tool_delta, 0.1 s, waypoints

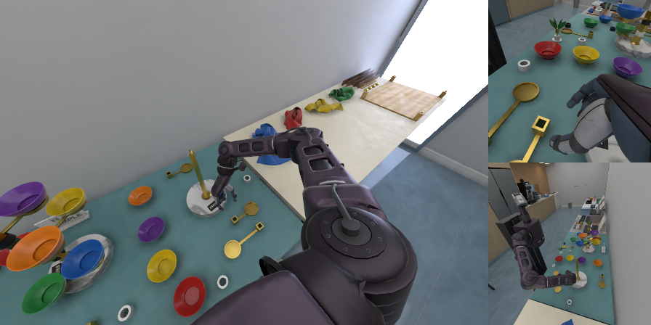R -60 567 281, 36 85 -38, -80 7 -60, 29, tips 13 11 104, 13 67 105, 5 37 62, -9 34 55, -18 33 50. Base. Head -37 49. Camera 652, 0 76 65, 100 0 0

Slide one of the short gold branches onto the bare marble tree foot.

R499502503500501500500t500499500i500501500m500500500r500500498l500500500 B500499500
